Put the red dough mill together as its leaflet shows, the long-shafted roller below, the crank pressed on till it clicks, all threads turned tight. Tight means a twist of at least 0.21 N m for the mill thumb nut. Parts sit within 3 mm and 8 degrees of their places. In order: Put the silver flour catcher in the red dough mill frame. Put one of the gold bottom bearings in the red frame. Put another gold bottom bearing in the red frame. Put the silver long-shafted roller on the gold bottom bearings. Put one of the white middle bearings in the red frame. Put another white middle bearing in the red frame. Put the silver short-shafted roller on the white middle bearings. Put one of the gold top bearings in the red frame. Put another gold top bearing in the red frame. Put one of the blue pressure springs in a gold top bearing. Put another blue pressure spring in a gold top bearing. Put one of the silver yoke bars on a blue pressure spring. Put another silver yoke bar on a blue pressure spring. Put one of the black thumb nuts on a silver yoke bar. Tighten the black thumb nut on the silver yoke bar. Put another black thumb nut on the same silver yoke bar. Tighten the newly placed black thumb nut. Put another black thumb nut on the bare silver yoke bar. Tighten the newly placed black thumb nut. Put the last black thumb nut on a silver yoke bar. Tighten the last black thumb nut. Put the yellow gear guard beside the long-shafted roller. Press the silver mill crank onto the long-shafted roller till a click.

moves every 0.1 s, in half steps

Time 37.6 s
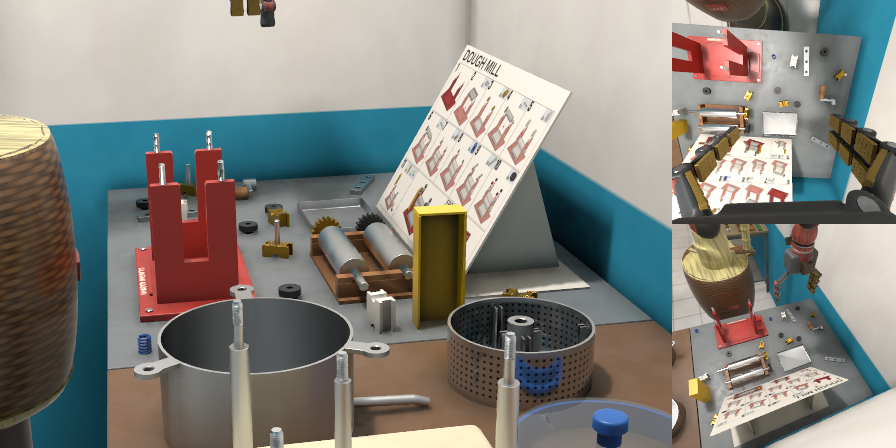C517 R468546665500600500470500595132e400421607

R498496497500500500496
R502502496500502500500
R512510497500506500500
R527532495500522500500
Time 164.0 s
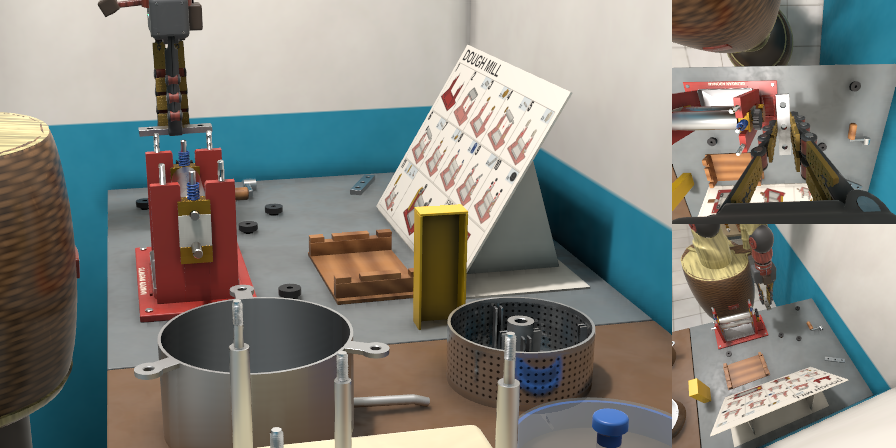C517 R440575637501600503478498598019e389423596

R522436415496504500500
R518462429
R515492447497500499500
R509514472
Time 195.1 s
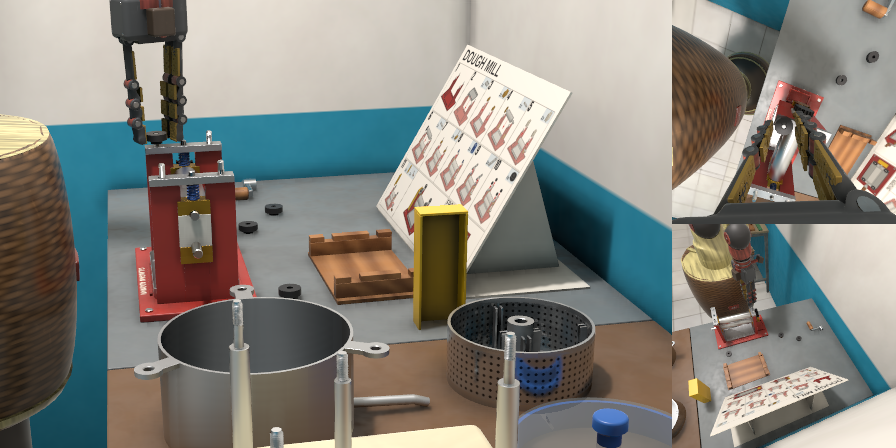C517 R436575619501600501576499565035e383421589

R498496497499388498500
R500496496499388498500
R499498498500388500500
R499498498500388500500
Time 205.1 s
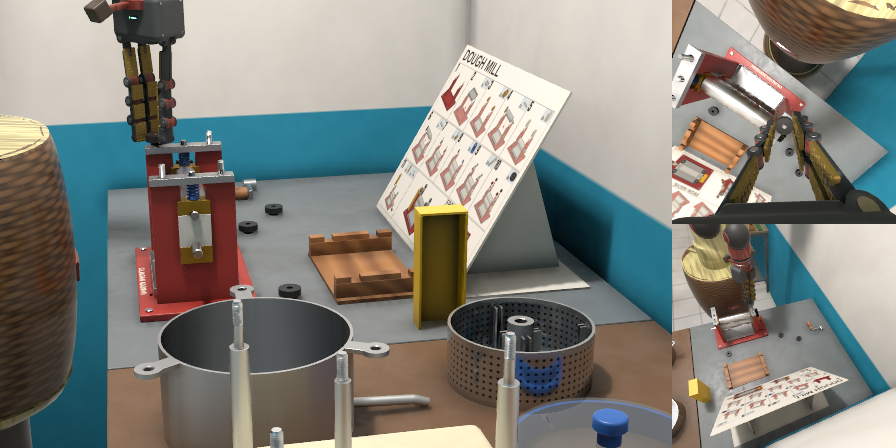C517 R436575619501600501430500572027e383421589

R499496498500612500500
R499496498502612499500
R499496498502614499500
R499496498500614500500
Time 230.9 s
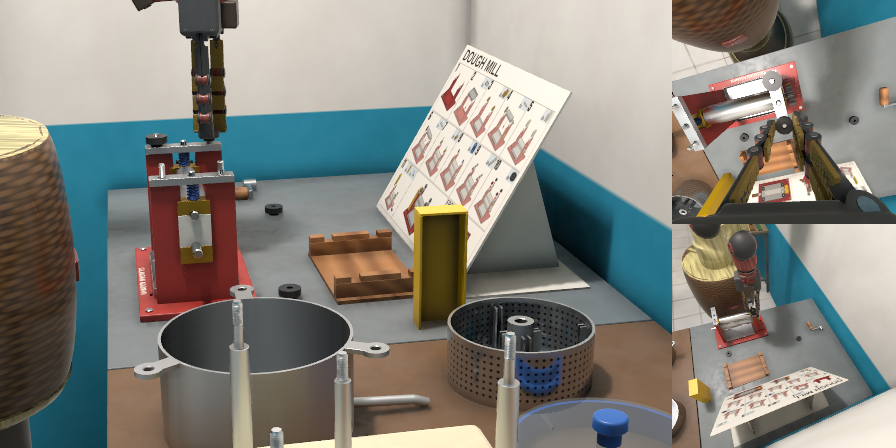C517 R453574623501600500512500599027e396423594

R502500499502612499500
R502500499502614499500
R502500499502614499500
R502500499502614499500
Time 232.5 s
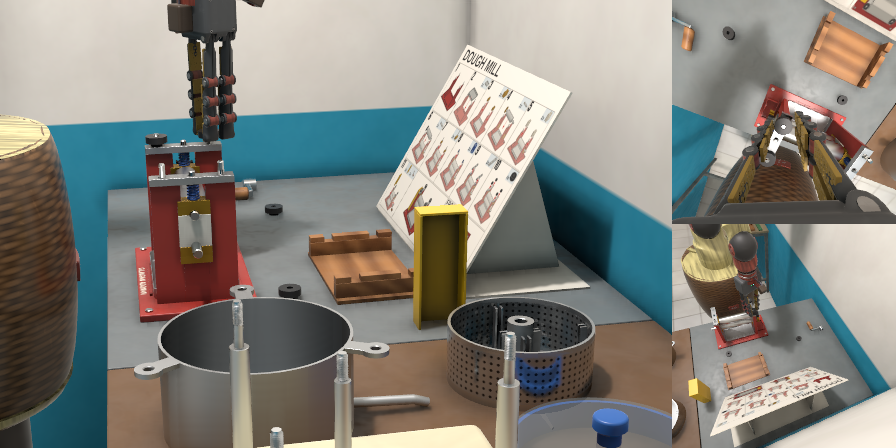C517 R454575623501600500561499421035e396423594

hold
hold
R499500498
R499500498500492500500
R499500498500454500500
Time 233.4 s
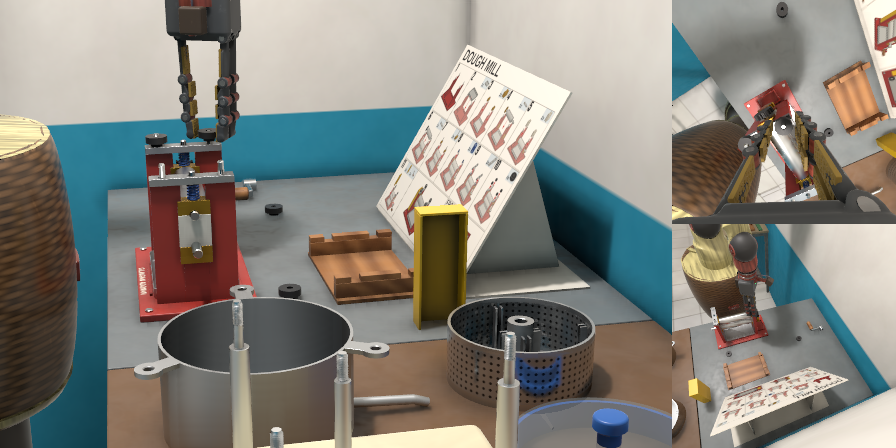C517 R454575623501600500599499483035e396423594

R499496498500388500500
R499496498502388499500
R498496497502386499500
R498498497500386500500
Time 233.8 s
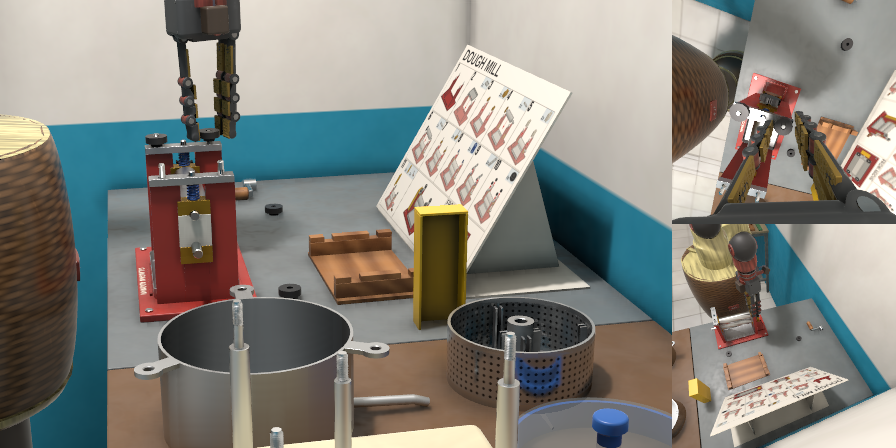C517 R454575623501600501579498562035e396423594

R501498497500388500500
R501498497500388500500
R498496497499388498500
R498496497499386498500
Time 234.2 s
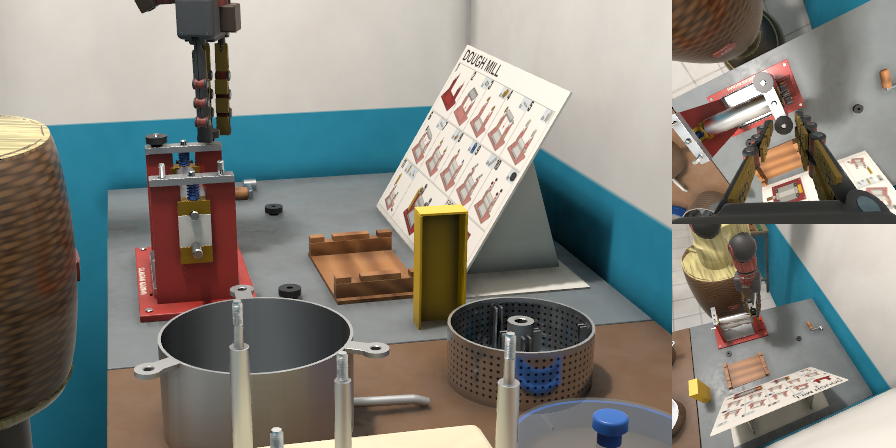C517 R454575623501600501507499600035e396423594

R499498498500386500500
R499498498500388500500
R499498498500388500500
R498496497500388500500
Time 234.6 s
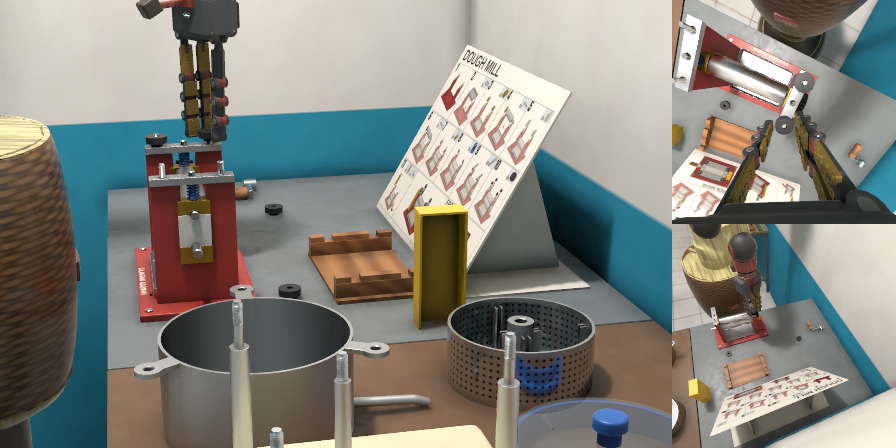C517 R454575623500600501431500572035e396423594

R498496497499388498500
R498498497501386497500
R499498498500386500500
R499498498500388500500
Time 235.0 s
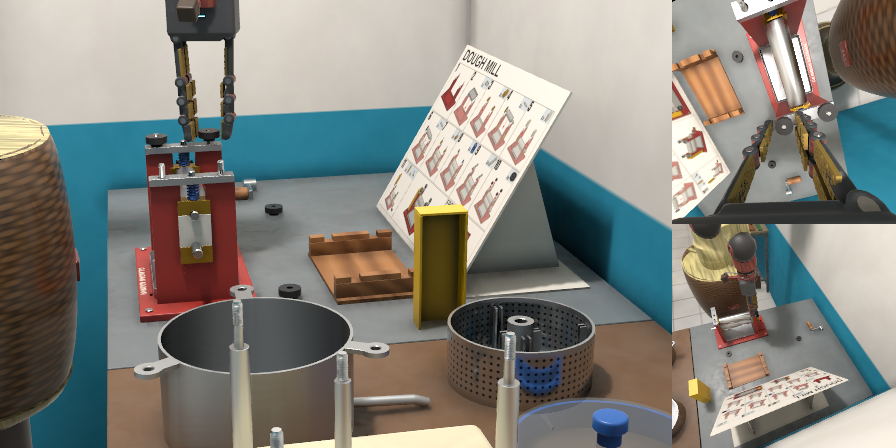C517 R454575623500600501400500497035e396423594

R499498498500388500500
R498498497500388500500
R498496497502388499500
R498496497502386499500
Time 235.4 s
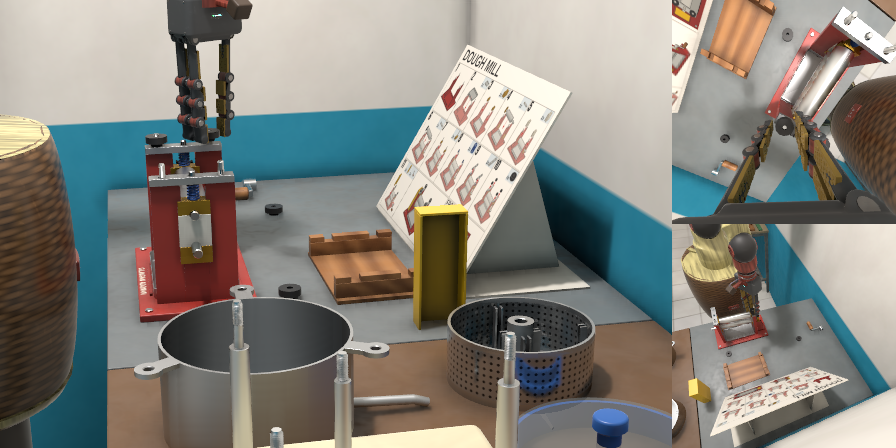C517 R454575623500600501435501424035e396424594

R498496497499386498485
R499498498499388498500
R499498498500396500500
R499498498500434500500
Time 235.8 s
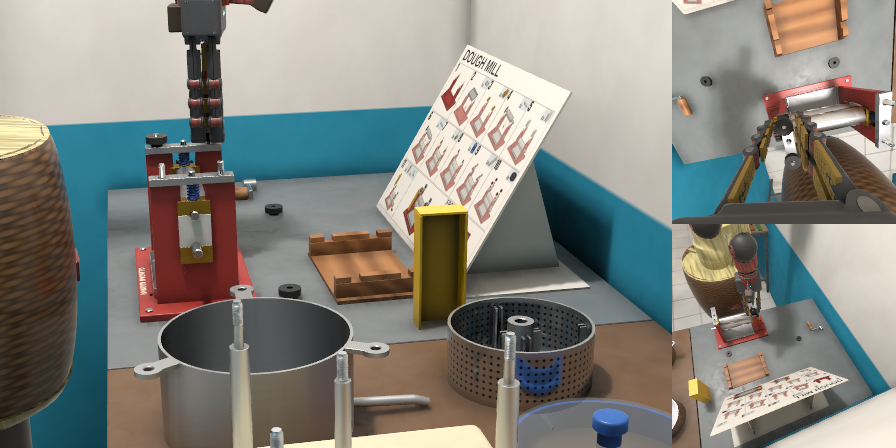C517 R454575623500600500511500401035e396424594

R499496498500482500500
R498496497502542499500
R498496497502588499500
R498496497500610500500
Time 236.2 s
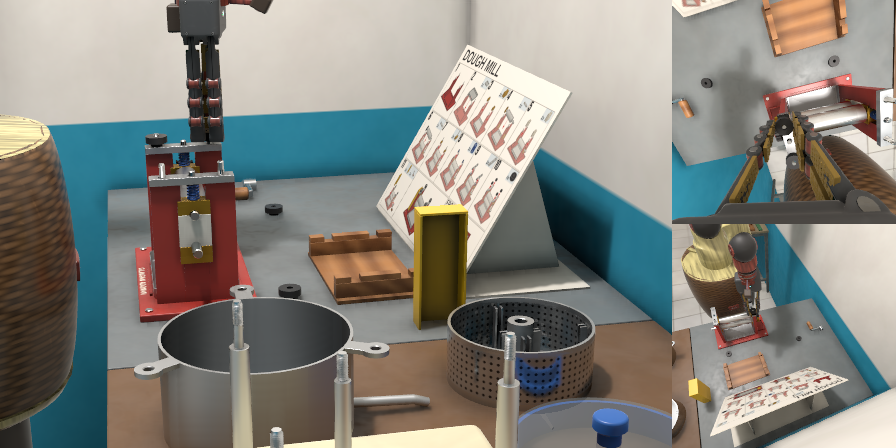C517 R453575623501600501490501401028e396424594

R501496497501614502492
R501496497501614502500
R500496496500614500500
R500496496500614500504
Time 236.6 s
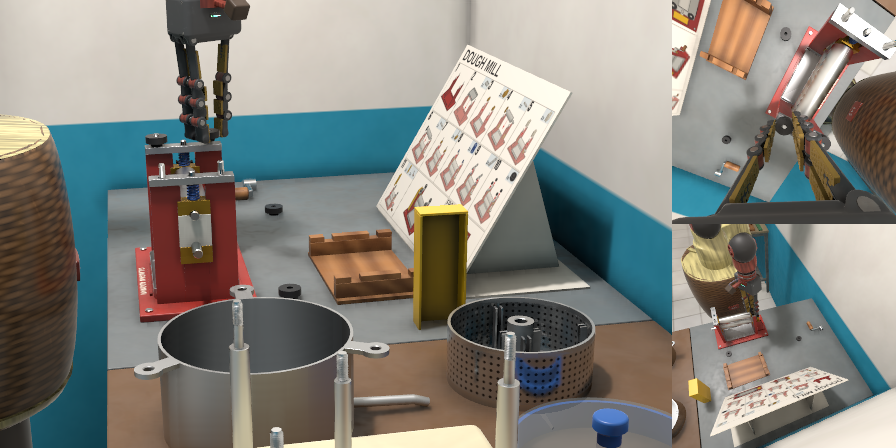C517 R454576623500600501419501442027e396423594

R498496497500612500500
R499496498500612500500
R499496498501612502500
R499496498501614502500
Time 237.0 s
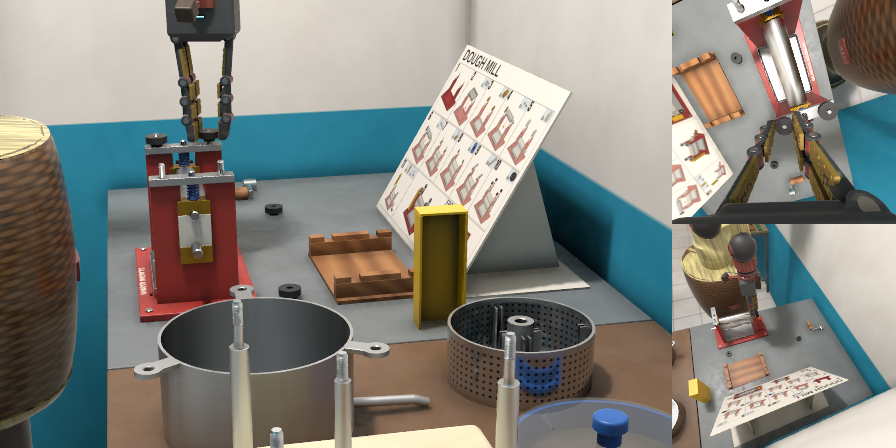C517 R454576623501600501402501521027e396423594

R499496498501614502500
R499496498501612502500
R499496498501612502500
R499494498503614501500
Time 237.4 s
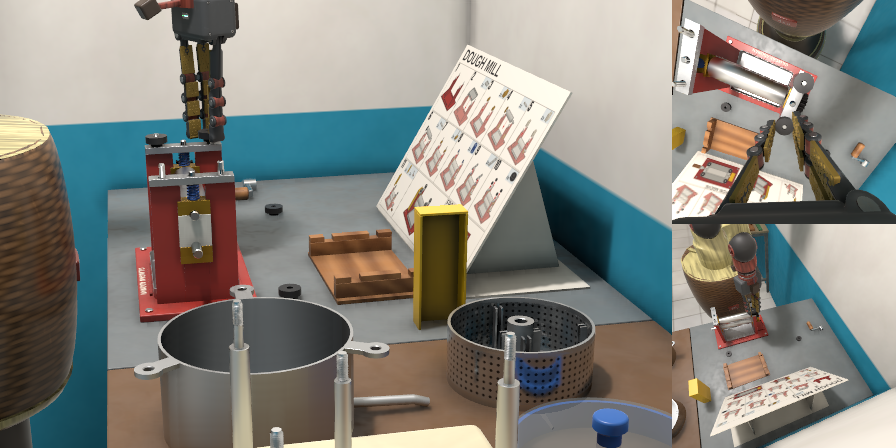C517 R454576623501600500449500586027e396423594

R499494498503614501500
R500494500503612501500
R500494500503612501500
R500494500502614499500
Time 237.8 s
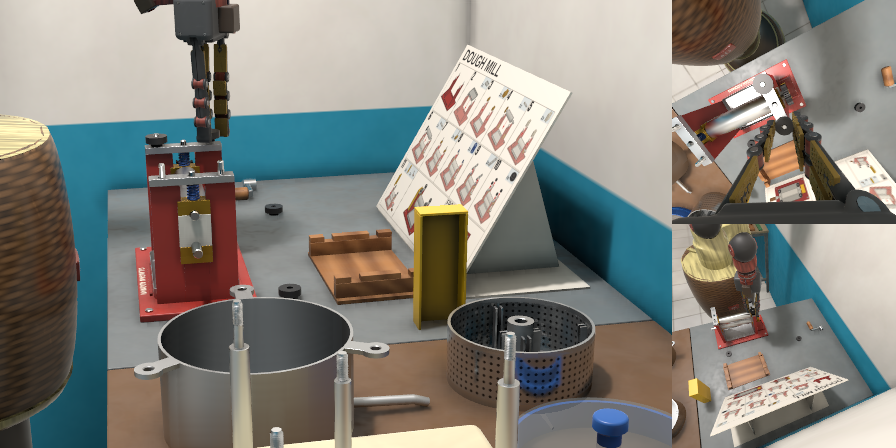C517 R453576623501600500530500595027e396423594

R500494500502614499500
R502494499502614499500
R502494499502614499500
R502494499502612499500
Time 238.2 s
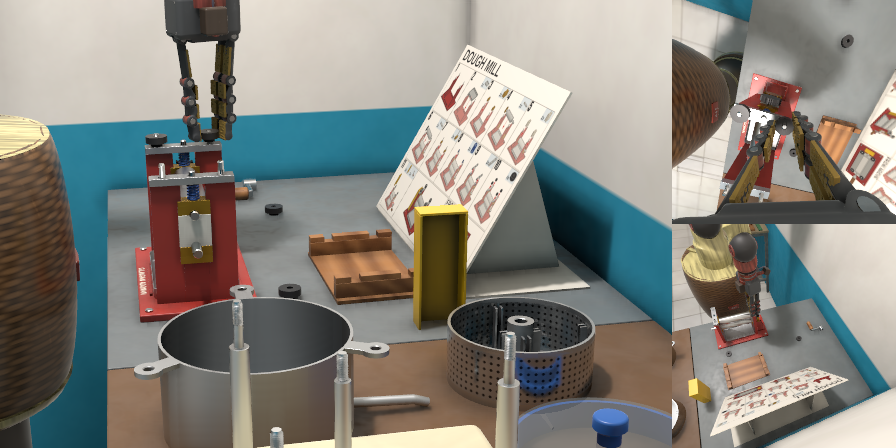C517 R453576623501600500591499541027e396423595

R502494499502612499500
R502494499502614499500
R502494499502614499510
R501494497502612499508
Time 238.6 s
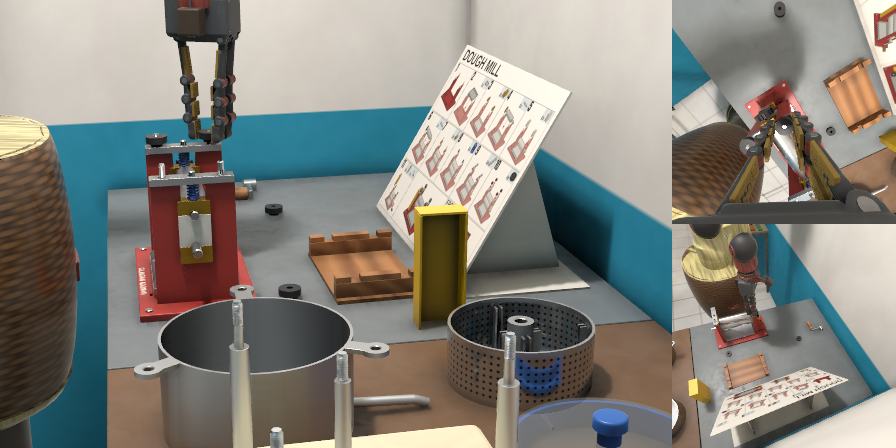C517 R453576623500600500592500460027e396423595

R501494497500604500500
R501494497500566500500
R501494497502526499500
hold
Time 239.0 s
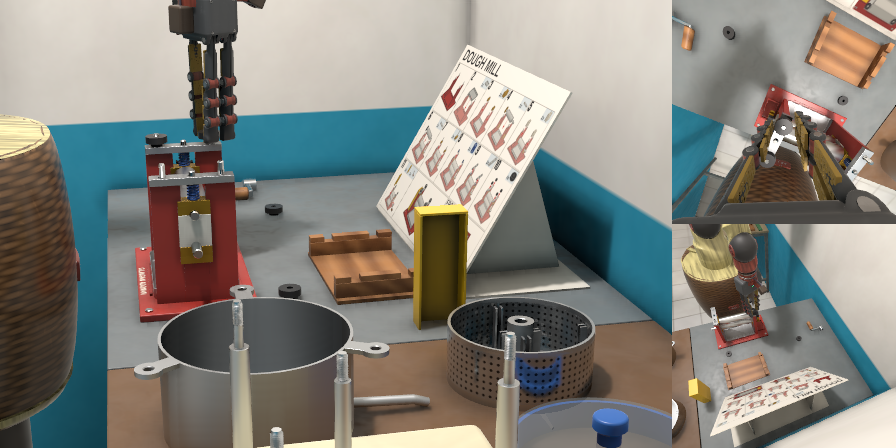C517 R454575623500600500561500421035e396423594

hold
hold
hold
R499498498500454500500
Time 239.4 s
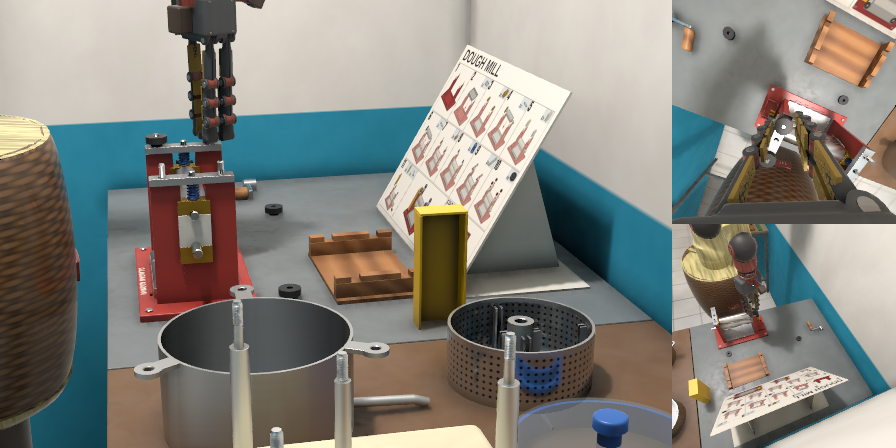C517 R454575623501600500563500423035e396423594

R499496498500406500500
R499496498499388498500
R498496497499388498500
R498498497500388500500
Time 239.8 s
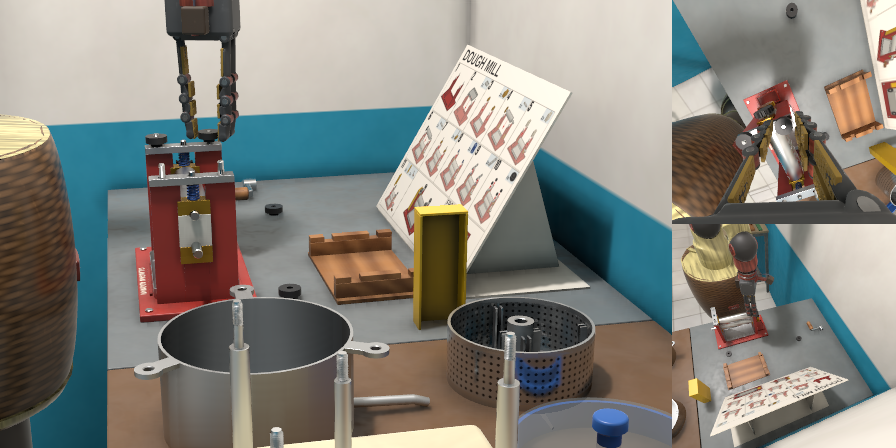C517 R453575623501600500600499493035e396423594

R499498498500388500500
R501498497500386500500
R498496497500386500500
R498496497500388500500
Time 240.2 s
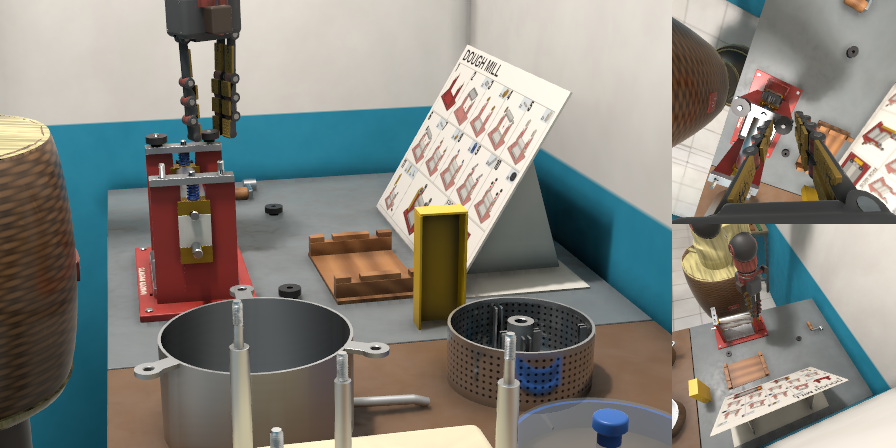C517 R454575623501600500572499570035e396423594

R499496498500388500500
R499498498500388500500
R499498498500388500500
R498498497500386500500
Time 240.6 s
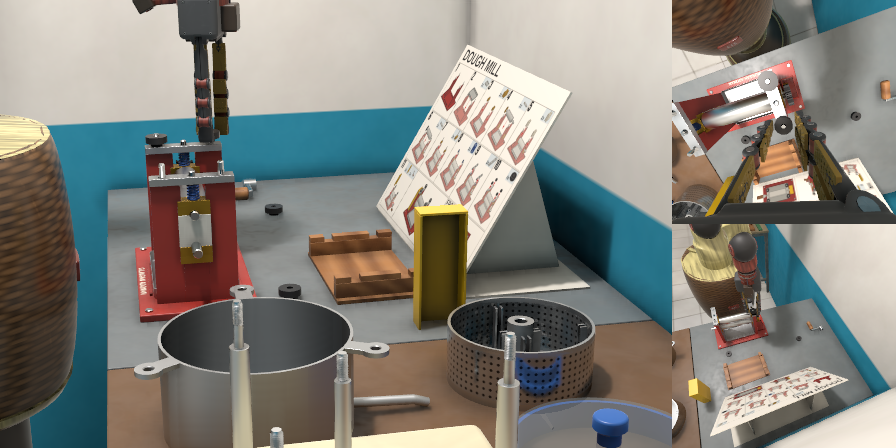C517 R454575623501600501497499600035e396423594

R498496497502386499500
R498496497502388499500
R499498498499388498500
R499498498499388498500
